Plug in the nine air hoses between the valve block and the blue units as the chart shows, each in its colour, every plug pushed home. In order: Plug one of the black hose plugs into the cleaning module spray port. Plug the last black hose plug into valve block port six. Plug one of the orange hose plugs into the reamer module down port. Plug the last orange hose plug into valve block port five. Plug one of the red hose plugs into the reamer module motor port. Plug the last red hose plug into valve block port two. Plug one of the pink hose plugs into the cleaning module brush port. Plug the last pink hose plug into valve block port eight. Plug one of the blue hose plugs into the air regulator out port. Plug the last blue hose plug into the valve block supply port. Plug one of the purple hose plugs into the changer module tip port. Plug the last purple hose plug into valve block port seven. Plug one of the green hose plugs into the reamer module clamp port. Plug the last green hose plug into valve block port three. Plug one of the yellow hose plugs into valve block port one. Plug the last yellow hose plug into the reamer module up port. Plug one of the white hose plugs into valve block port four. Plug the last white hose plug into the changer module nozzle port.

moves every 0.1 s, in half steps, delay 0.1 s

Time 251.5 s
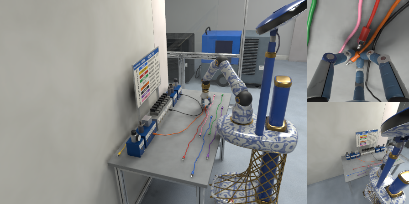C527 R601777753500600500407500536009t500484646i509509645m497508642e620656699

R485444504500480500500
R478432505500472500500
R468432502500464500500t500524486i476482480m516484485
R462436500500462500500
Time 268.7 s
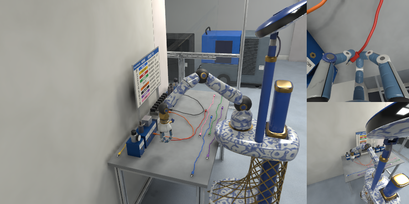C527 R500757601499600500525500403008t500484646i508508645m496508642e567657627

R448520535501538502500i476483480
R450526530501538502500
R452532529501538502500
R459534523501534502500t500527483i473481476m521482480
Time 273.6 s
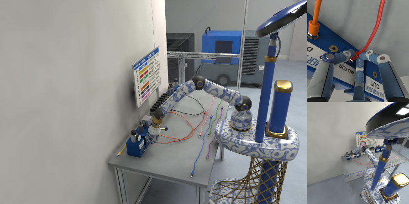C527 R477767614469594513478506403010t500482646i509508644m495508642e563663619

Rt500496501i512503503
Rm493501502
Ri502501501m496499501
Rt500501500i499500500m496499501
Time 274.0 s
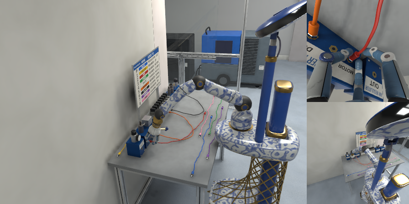C527 R477767614469594513478506403025t500479647i519511647m485511646e563663618

Rm495499501
Rm495499501
hold
Rm494499501
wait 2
R513478497499506498500t500496500i503502500m490501501
R530458496499512498500m489501502
R556448509497520497500m491502501
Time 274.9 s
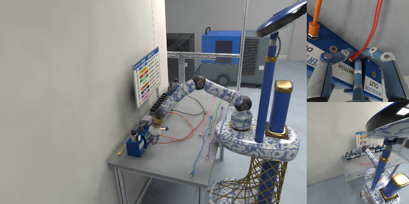C527 R479764613470594514475506403030t500478647i520511647m478511647e565658618

R574452527498526494500m500501500
R583462548496530493500m504501499
R585476560496532493500
R582486570496534493500
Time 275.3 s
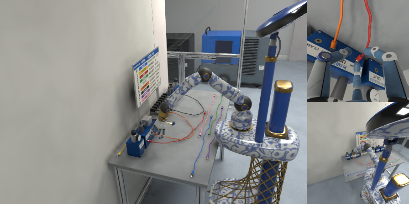C527 R495755620475595516458505409034t500476647i521512647m476512647e576645620

R581494574496534493500m502500500
R579498578495532494500
R580500579495532494500
R577500579495532494500
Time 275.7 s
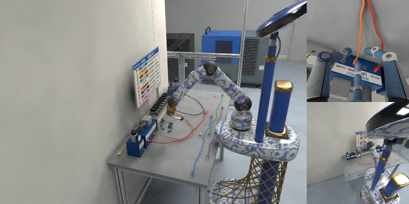C527 R512754635483597518438504422033t500476647i521512647m479513647e584638625

R576502577495532494500
R576502577495532494500
R574502579496534495500
R574502579495534497500
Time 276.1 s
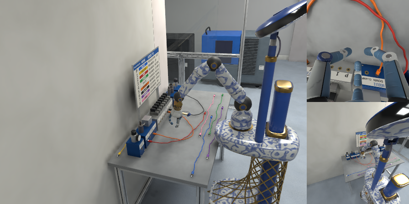C527 R528755652490598518421503438033t500476647i521512647m479512647e591635631

R575502576495532497500
R576502577495530497500
R576502577495532497500
R576502577493532498500
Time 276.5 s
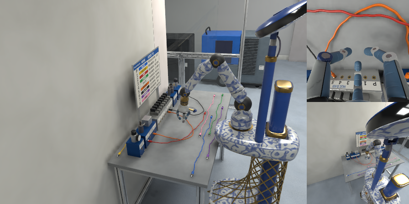C527 R544755668495599515409502458033t500476647i521512647m479512647e597633638

R576502577493532498500
R574500579493532498500
R574502579495532497500
R576502577494532499500
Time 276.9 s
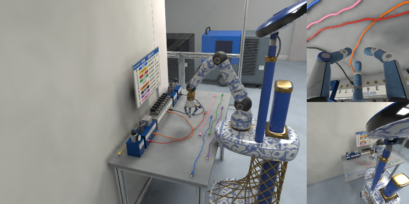C527 R561756685499599510402502481033t500476647i521512647m479512647e603633646

R575502576496532501500
R576504577494532499500
R573506577494530499500
R573510577496530501500
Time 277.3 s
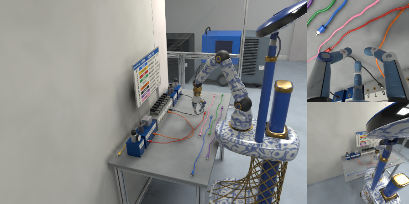C527 R577757701501600506400501504033t500476647i521512647m479512647e609634654

R575514576496532501500
R570524570494532502500
R558534558496528501500
R535540536498520501500
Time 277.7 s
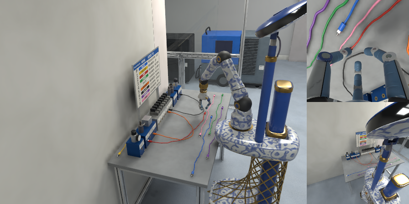C527 R592761716501600501404500526033t500476647i521512647m479512647e614640665

R515538516498514501500
R505522503
R500508500
hold
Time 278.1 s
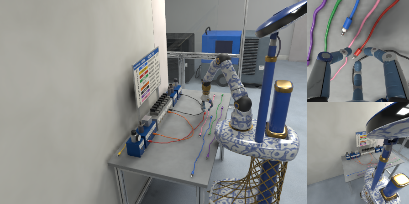C527 R596767720500600499406500534033t500476647i521512647m479512647e614644669

hold
R494520512
R491540523
R491546518
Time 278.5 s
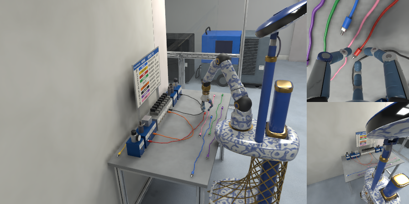C527 R595770721500600500406500534033t500476647i521512647m479512647e612647673

R497536505501500502500
R500524500
R500516500
hold
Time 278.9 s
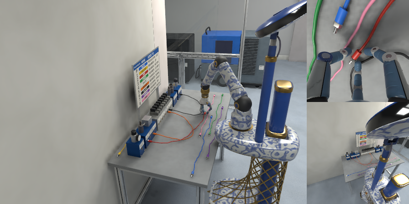C527 R594777723500600500406500534033t500476647i521512647m479512647e611651676

hold
hold
hold
Rt500506500i496497500m504497500
hold
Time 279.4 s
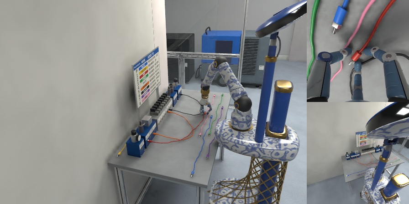C527 R594777723500600500406500534031t500477647i521512647m479512647e611651676

Rt500506500i495497500m505497500
Rt500506500i495497500m505497500
Rt500501500i495498500m505497500
R500502500i495497500m500500499
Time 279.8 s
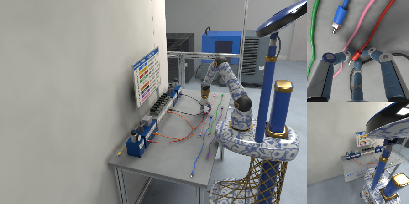C527 R594777723500600500406500534021t500482648i516509647m484510647e611651676

Ri494497499
Rt500509496i491495495m510494495
Rt500522489i478487484m525486485
Rt500531481i468481471m534480473
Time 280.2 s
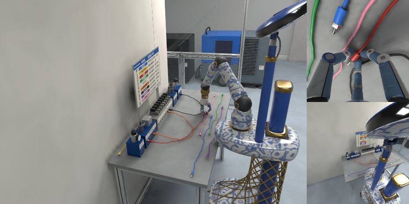C527 R594777723500600500406500534011t500484646i510508645m491507644e611651676

Rt500526485i474483478m525484481
Rt500523487i478484483m517485486
hold
hold
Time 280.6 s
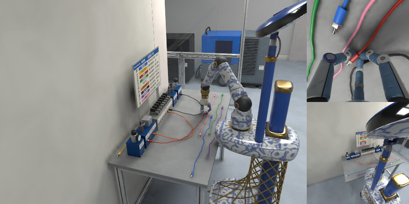C527 R594777723500600500406500534008t500484646i508508644m496508642e611651676

R494474502500492500500
R487448506500484500500
R478430505500474500500
R468426505500466500500t500526484i475483479m520483482
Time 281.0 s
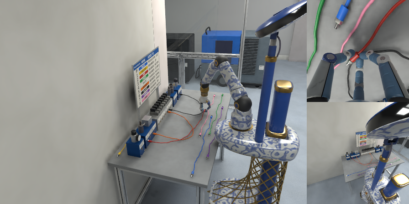C527 R591768723500600500403500524008t500484646i508508644m496508642e613646672

R454430501500462500500t500529482i472481475m522482479
R442440496500460500500t500532479i470479471m525480475
R432454493500460500500
R426464491500462500500t500529481i472480474m523481478
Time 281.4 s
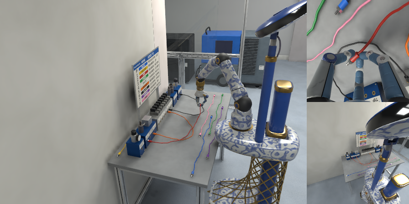C527 R580755723500600501400500495007t500485646i508508644m496508642e612642667

R419476486500462500500t500524486i478484482m517484485
R416486483500462500500t500523487i479484483m516485486
R415492479500462500500
R419496473500462500500
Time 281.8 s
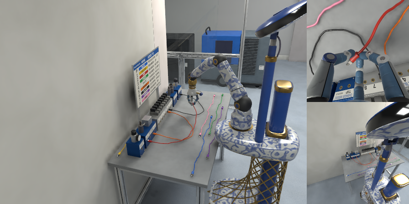C527 R563752720500600501405500468008t500484646i508508644m496508642e606645666

R421500464501460502500
R425502458501460502500
R430504452501462502500t500525486i477483481m518484484
R435506445500462500500t500524487i478484483m516485486
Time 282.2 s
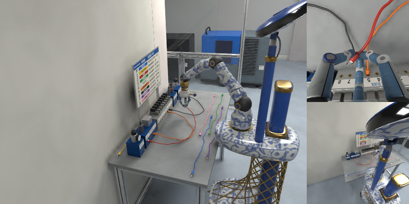C527 R546752711500600501418501442008t500484646i508508644m496508642e599647665

R441508440501462502500
R444510437500462503500i478484482
R447512435498462501500
R450516435500462500500
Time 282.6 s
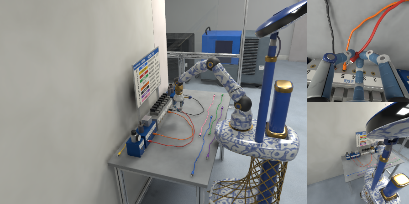C527 R534754698499600501438500422008t500484647i508508644m496508642e594648662

R448520436501462502500
R445526439501462502500
R442534454498462501500
R442542470498462501500
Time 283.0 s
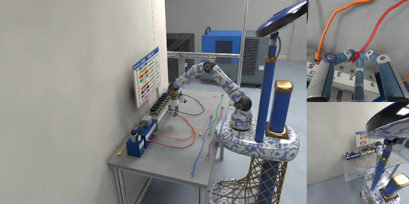C527 R522760686498600501462500407008t500484647i508508644m496508642e586653660

R453542490501468502500t500525485i476483480m518484484
R467536501501478502500t500528482i473481476m521482480
R484520505501488502500t500531480i471480472m524480476
R495508504t500532478i469479470m525480474
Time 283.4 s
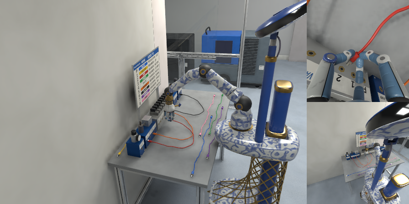C527 R515767685498600501479501402007t500485646i508508644m496508642e581661662

hold
hold
R489498506500500503500t500529481i472480474m523481478
R479498512501498504500t500524486i478484482m517484485
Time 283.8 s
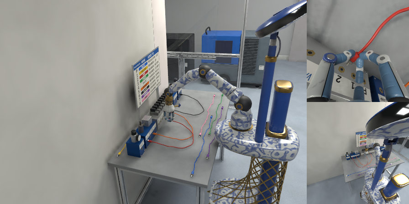C527 R514767685497600501479501402007t500485646i508508644m496508642e581661662

R479498512t500523487
R484498508
R487500506
R489500506501500502500
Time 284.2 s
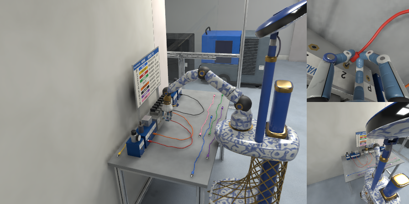C527 R510767687496600502480501402008t500485646i508508644m496508642e579664663

R493500504504500507500
R496502501506500513500
R496500501503500510500t500527484i475482479m520483482
Rt500525485i476483480m518484483
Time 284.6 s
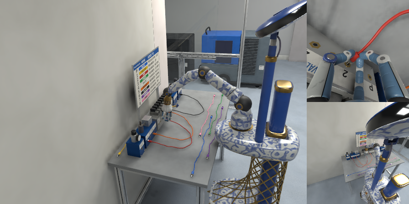C527 R509768688490599504480502402008t500485646i508508644m496508642e580662663

Rt500528483i473481477m521482480
Rt500531480i471480472m524480476
R498498501t500532478i469479470m525480474
R502498499
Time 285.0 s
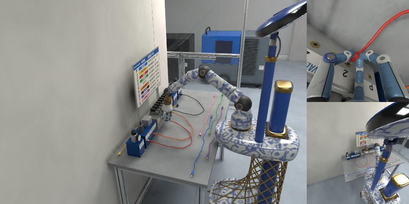C527 R509768688490599504480502402007t500485646i508508644m497508642e580662663

R503500497
hold
R500502497
R497500500
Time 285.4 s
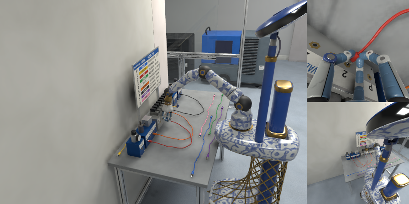C527 R509768688489599504480502402007t500485646i507508644m497508642e580662663

R496500501
R496498501
hold
hold
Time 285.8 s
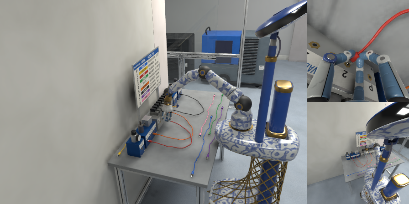C527 R509768688490599504480502402007t500485646i507508644m497508642e580662663

hold
R497498500506500513500
R499496498511500527500
R500492497512502531500
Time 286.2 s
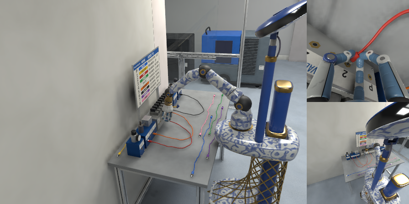C527 R509768688481598508479504402007t500485646i507508644m497508642e583659662

R497494497510502528500
R497496500509500526500
R497494500509500524500
R493492504504500507500
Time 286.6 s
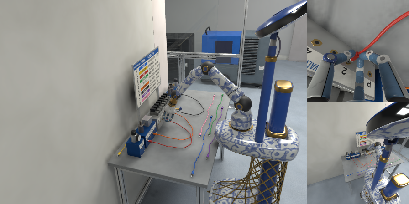C527 R509768688464592515477507403007t500485646i507508644m497508642e585653659

R485492504497500490500
R481494508496500488500
R479496506
R475494507
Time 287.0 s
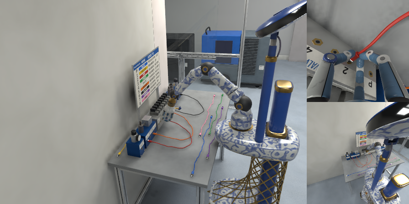C527 R508768688471595512477506403008t500485646i508508644m498509642e584656661

R474496509
R472496507
hold
R483496501
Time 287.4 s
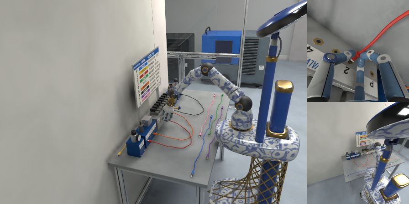C527 R508767689471595512477506403008t500485646i509509644m499509642e584656661

R492496499
R494496499
R496496498
R496496498
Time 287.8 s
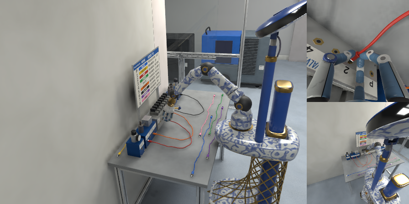C527 R508767688470595513477506403007t500485646i508508644m498508642e584655660

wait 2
R493494501
R490492503
R485492504
R479492506
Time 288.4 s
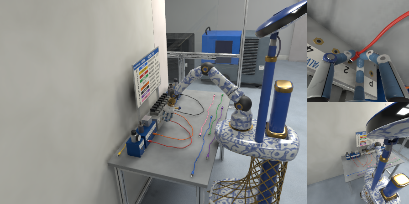C527 R508767688471595513477506403008t500485646i508508644m498509642e585655661

R477494506
R475494507
R481496505
R481496502
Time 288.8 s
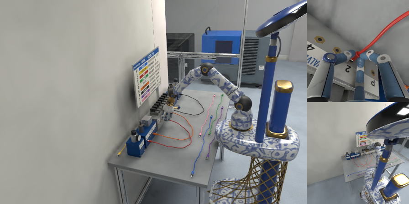C527 R507767689471595512477506403008t500485646i509508644m499509642e584657661

R490498500
R497498497
R502498496
R505498496
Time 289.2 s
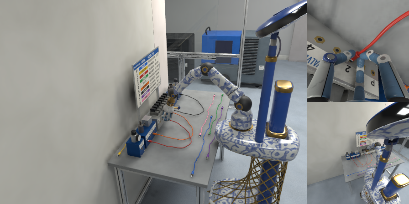C527 R507767689470595513477506403007t500485646i508508644m498508642e584655661

R505498496
hold
hold
R502498499
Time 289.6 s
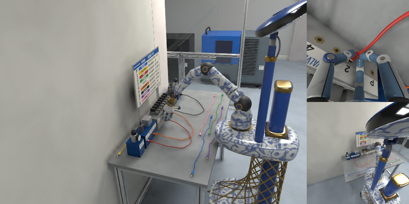C527 R507767689470594513478506403007t500485646i507508644m497508642e585655660

hold
R502498499
hold
R500498500
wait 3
R502498499t500531480i471479472m525481475
Rt500522487i479484483m516486485
R503498497t500506496i497495497m499497498
Rt500496500i509502502m487504504
Rt500495500i511502502m487504504
R502498499t500495500i513502503m489503504
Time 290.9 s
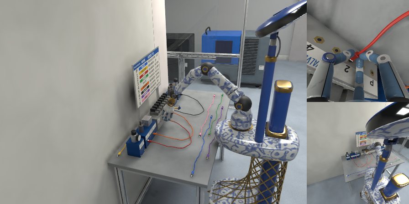C527 R507767688469594513478506403013t500482646i510509644m491509644e585655660

Ri510502503m493500502
Rt500500501i507501502m494499501
Ri501500501
Rt500501500i497500499m495499501
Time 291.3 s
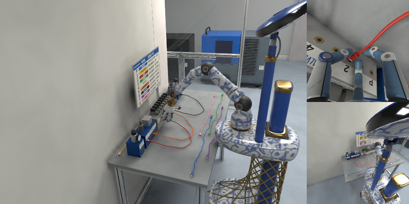C527 R508767688469594513478506403027t500479647i522511647m484511646e585655660

hold
Rm495499501
hold
Rm495498500
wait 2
R510480497497506497500t500496500i503501500m491501501
R523462494496514495500
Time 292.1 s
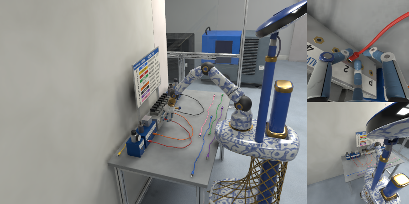C527 R508767688469594513478506403026t500479646i518511646m482510646e586653660

R541452493496524493500i503501500m493502500
R551452500494530489500i501501500m501502500
R559460509494534489500m504501500
R565470519493534488500m504501500
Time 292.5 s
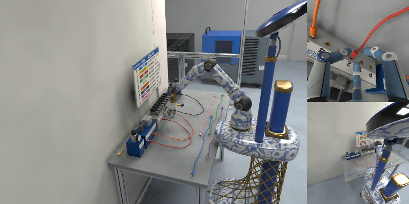C527 R517757687476596515461504408035t500475647i521512646m475512647e591645655

R566476527493534488500
R567484531491534489500
R565490535491534492500
R564492538491534492500
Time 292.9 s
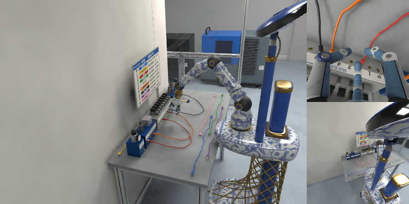C527 R531753693487598514440503420033t500475646i521512646m478513647e596641654

R566494539491534492500
R564496538491534492500
R564496538491534492500
R564494541489534493500
